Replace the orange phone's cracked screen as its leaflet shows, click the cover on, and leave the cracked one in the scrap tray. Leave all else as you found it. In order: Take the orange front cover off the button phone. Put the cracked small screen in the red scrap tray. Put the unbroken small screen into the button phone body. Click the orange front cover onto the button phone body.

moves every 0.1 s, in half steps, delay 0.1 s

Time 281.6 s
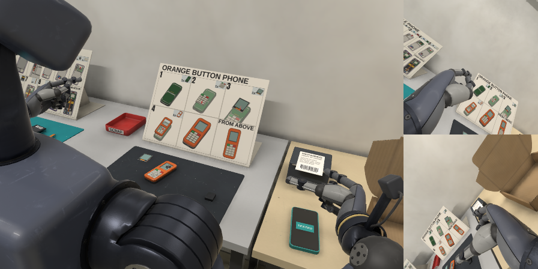C527 R559588376445507583583517553072t515488623i515605624m506544575r490540566l479539560e526651309 L413584462596512524520527406000t533421595i529390621m505460565r490462559l478463555e358649379

hold
hold
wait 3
R494502508499496494500t500505502i500490502 L501504498502502504500
R483506517500492487500t500512502i500483502 L505508497505504507500
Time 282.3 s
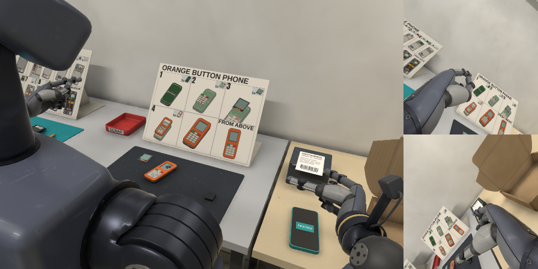C527 R559588376445507583583517553072t515488623i515605624m506544575r490540566l479539560e526651309 L413584462596512524520527406000t533422595i529390621m505460564r490462559l478463555e358649379

R469512532502486478500t500511501i500484501 L509516495507506511500
R457518545502480468500t500512500i500489500 L512522494509510515500
R448522556501476460500t500509500i500496500 L516528493512514520500
R441524563499472456500t500501500 L520534491516516525500
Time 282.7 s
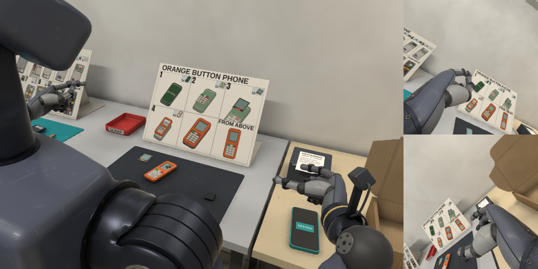C527 R551592384437518576577500564048t515502625i515587625m506544575r490540566l479539560e525652311 L415588461596520519511535407000t533422595i529390621m505460564r490462559l478463555e355648378

R437524565501470454500t500509500i500489499m500500498r500501499l500500499e503500525 L524538489516516528500
R437524565502470453500t500502500i500498500m500500499r500501500l501500500e505498529 L524540489517516529500
R436524567502470453500t500503500e513496528 L524540489517518529500
R435524565502470453500t500501499m500500501e520492529 L526540487517518529500
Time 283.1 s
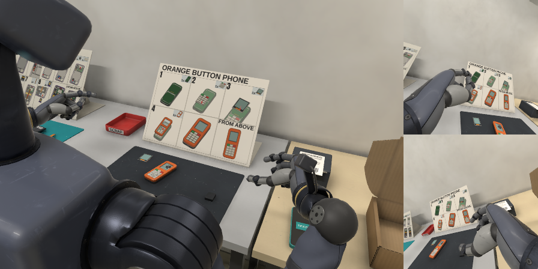C527 R537598398432541561556475579039t515508625i515581625m506544573r490540566l479539559e525652316 L421597458592539511491547412000t533422595i529390621m505460564r490462559l478463555e349644377

R435526565502470453500t500502500e522490533 L526540487517518529500
R433526567501470454500 L524540486517518529500
R433524567501470454500 L525540484517518529500
R432524566502472453500 L527540486517518529500
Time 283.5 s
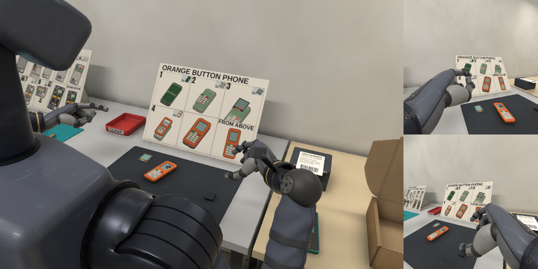C527 R524604411437561547528461588039t515509625i515584626m506544574r490541566l479539560e530649324 L425606455583555506471553421000t533422595i529390621m505460564r490462559l478463555e345641379

R432526566502472453500e518480561 L528540487517518529500
R431526567502470453500e512476568 L527540486517518529500
R429526569502470453500e509472572 L527540486517518529500
R429528566502470453500e505470573 L527542486519518531500
